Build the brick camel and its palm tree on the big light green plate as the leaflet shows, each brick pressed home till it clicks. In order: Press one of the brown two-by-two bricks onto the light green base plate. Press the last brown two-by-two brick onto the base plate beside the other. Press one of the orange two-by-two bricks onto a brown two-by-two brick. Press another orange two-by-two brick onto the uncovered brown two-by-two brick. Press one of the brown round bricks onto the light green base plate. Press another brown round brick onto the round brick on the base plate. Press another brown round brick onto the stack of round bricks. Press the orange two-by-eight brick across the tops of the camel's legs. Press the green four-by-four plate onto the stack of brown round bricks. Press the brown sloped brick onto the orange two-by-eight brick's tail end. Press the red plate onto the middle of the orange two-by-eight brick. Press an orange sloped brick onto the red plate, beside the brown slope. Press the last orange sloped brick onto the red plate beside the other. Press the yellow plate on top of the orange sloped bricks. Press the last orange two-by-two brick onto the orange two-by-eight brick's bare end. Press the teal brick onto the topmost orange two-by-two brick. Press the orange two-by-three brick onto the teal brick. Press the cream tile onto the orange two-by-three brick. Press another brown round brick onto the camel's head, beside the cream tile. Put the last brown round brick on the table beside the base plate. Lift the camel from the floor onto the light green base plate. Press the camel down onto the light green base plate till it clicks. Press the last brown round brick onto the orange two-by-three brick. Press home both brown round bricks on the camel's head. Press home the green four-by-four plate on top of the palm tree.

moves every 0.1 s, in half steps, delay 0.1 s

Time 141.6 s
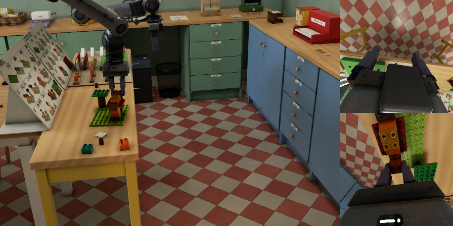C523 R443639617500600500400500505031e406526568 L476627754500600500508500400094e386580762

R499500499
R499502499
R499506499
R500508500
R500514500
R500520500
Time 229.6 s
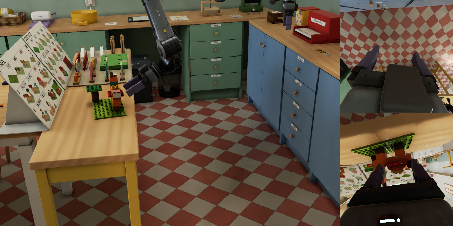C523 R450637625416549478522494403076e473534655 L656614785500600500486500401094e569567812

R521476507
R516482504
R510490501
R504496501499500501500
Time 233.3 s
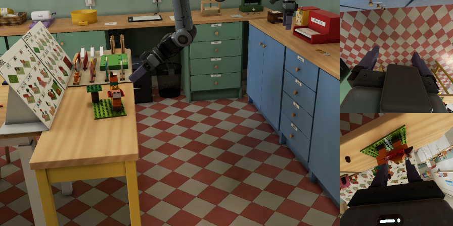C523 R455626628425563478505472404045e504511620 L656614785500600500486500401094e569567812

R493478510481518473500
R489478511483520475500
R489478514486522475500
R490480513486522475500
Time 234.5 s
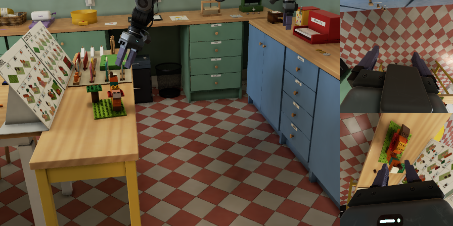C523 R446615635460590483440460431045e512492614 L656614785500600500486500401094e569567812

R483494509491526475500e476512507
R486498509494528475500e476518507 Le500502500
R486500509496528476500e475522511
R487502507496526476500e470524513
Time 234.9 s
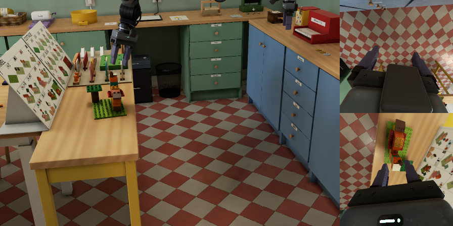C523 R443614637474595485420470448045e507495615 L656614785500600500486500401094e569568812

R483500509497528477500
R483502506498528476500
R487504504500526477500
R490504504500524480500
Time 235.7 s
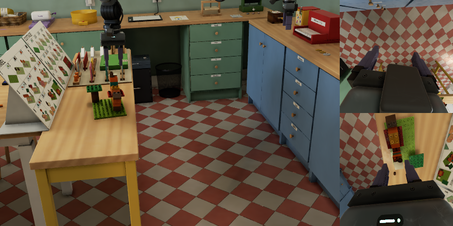C523 R438615639497599489402495479045e495503621 L656614785500600500486500401094e569567812

R494508500e496508504
hold
hold
R499508499
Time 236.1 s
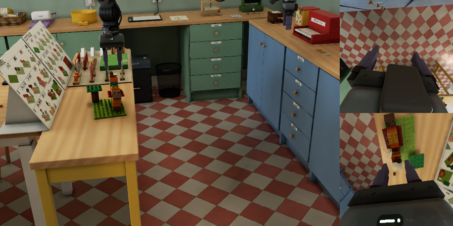C523 R437617640498599489402495479045e493505622 L656614785500600500486500401094e569567812

R500520497
R500534497500502500500
R497546494
R497552494
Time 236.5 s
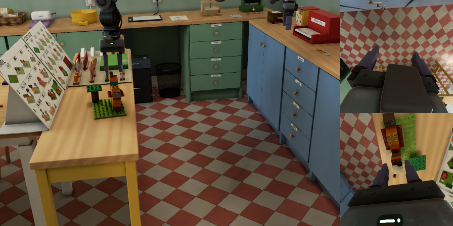C523 R436624639498599489402496480045e492509624 L656614785500600500486500401094e569567812

R500550494
R499538496
R497522497
R500510497
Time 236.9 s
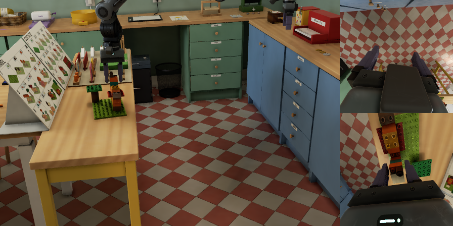C523 R436632638498599489402496480045e490513627 L656614785500600500486500401094e569567812

hold
hold
R500500500500500500476
hold
hold
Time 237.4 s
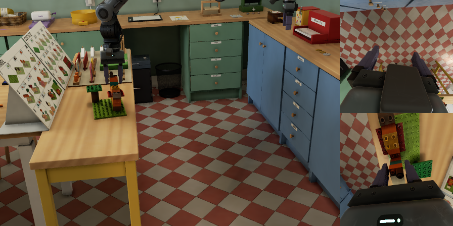C523 R436633637498599489402495480045e490514627 L656614785500600500486500401094e569567812

hold
hold
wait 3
R499498501500500500510
R499498501500500500506
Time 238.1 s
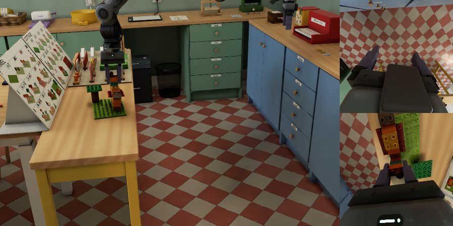C523 R436633637498599489402495480035e490514627 L656614785500600500486500401094e569567812

hold
R500500500
hold
hold
R500496500
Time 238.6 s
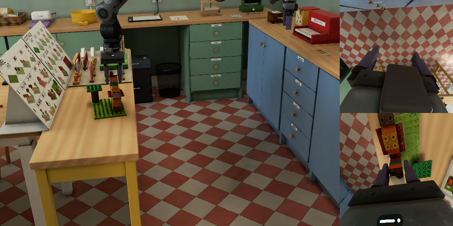C523 R436633638498599489402495480041e489514627 L656614785500600500486500401094e569567812

R500486500
R500486500500500500480
R500492500
hold
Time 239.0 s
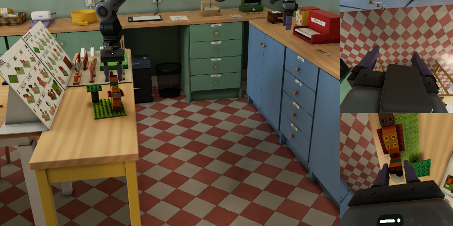C523 R436631638498599489402495480041e490512626 L656614785500600500486500401094e569567812

hold
hold
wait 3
R500504500
R500508500501500499500
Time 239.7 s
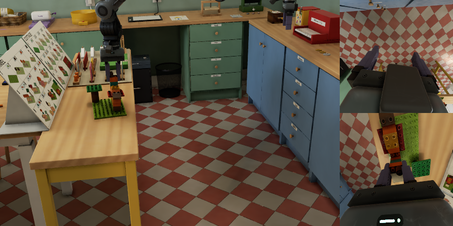C523 R436631638498599489402496480031e490512626 L656614785500600500486500401094e569567812

R500512500503500497500
R500514500503500494500
R499512499503500494500
R499514499503500497500
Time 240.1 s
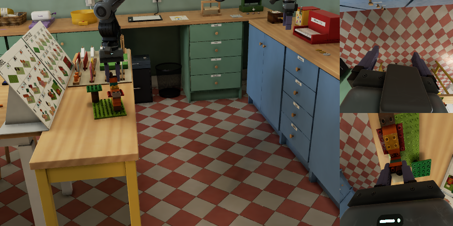C523 R436632638500600491402498480031e489513628 L656614785500600500486500401094e569567812

R500514500501500499500
R501516501
R501516501500500500500
hold
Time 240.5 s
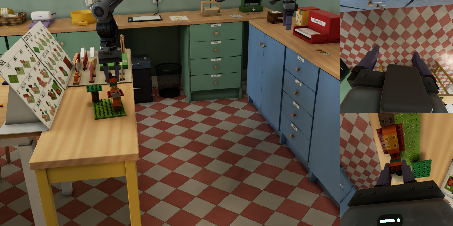C523 R435631638502600493402501479031e488514628 L656614785500600500486500401094e569567812

hold
R501516501500500500500
R503516500501500501500
hold
R503516500501500501500
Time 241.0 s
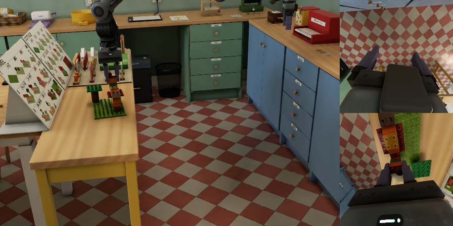C523 R435631637502600494402501479031e488514628 L655614785500600500486500401094e569567812

R503516500504500501500
hold
hold
hold
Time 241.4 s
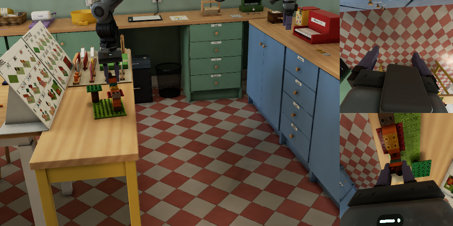C523 R435632637502600496402501479031e488513628 L656614785500600500486500401094e569567812

hold
R501512499
R501508499
R500506500
R500504500
R500502500
R500500500
hold
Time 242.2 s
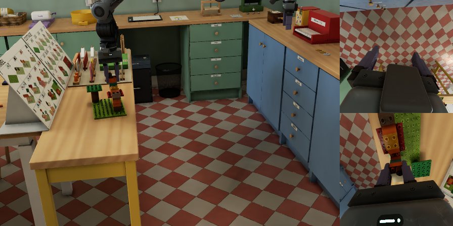C523 R435632637502600496402501479031e488513628 L656614785500600500486500401094e569567812

hold
R499500501501500501513
hold
R500500500500500500500
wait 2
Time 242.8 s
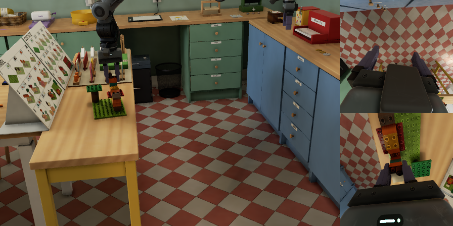C523 R435632637502600496402501479045e488513628 L656614785500600500486500401094e569567812

hold
R499492501
R499478501
R500470497
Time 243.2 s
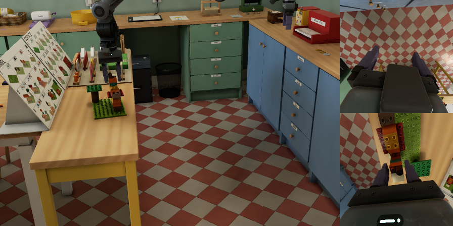C523 R435631638502600496402501479044e488513627 L656614785500600500486500401094e569567812

R503472492
R506482475501500501500
R511490449
R518494431503500500500
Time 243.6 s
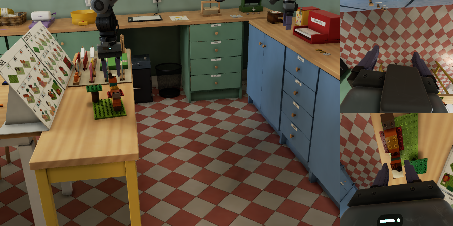C523 R436625635501600496402500479044e491509625 L656614785500600500486500401094e569567812

R517496426504500501500
R515498431504500501464
R515498436503500503500
R512508453
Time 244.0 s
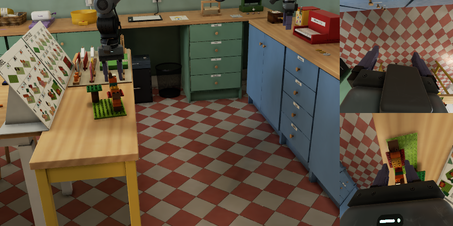C523 R439624619500600499402500479044e495506622 L656614785500600500486500401094e569567812

R506524475
R499536496
R499538501500500500500
R501528501
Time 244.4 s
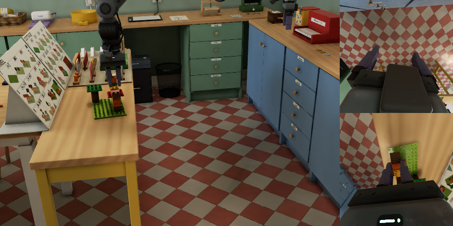C523 R441629613499600500402499479016e495508623 L656614785500600500486500401094e569567812

R500512500
hold
hold
hold
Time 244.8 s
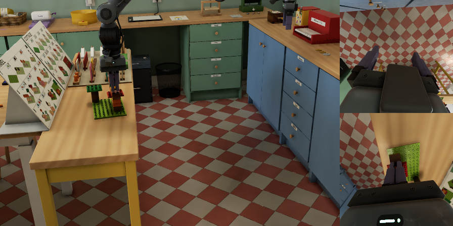C523 R441632613500600500402500479007e493510624 L656614785500600500486500401094e569567812

R500506500
R500510500
R500510500
R500508500
R500508500
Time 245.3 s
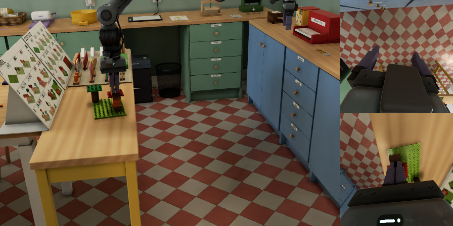C523 R441634613500600500402500479007e493512625 L656614785500600500486500401094e569567812

R501508499
R501510499
hold
R503510500
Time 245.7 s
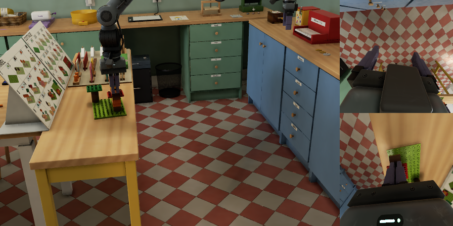C523 R441634612500600500402500479007e492512625 L656614785500600500486500401094e569567812

R503512500
hold
hold
R500508503
